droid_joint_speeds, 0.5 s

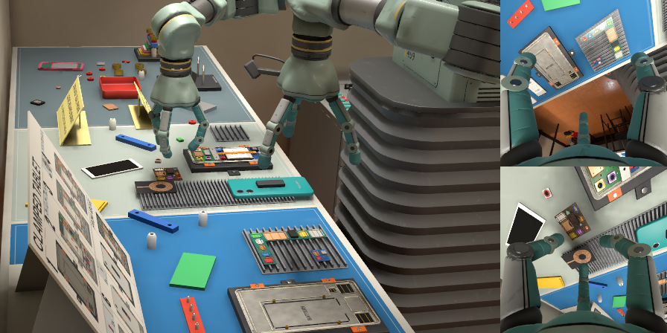R joints 84 25 -90 85 -128 105 85, 552 -122 77, -1 0 -100, -52 86 0, 59, tips 0 -42 146, 31 18 146, -31 18 146. L joints 113 55 -102 121 -110 109 -61, 409 262 221, 0 0 -100, 0 -100 0, 142, tips 0 82 147, 71 -41 147, -71 -41 147. Torso joints 365. Base. Camera 786 1410 696, -23 -89 -39, -97 22 6

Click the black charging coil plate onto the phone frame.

[-0.01, -0.23, 0.00, -0.32, 0.01, -0.04, -0.06, 0.55, 0.000, -0.001, 0.000, 0.006, 0.004, 0.002, -0.008, 0.003, 0.002, 0.00, 0.00, 0.00, 0.00, 0.00, 0.00, 0.00, 0.00, 0.000, 0.000, 0.000, 0.000, 0.000, 0.000, 0.000, 0.000, 0.000, 0.000, 0.000, 0.000, 0.000]
